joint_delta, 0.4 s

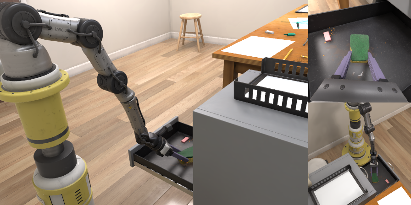R joints 1 110 38 17 39 -34 167, 503 -93 351, 63 -36 -68, -49 -87 0, 47. Camera -274 -661 1123, 65 60 -46, 65 -76 -7

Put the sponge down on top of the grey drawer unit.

R539535442513628476464499
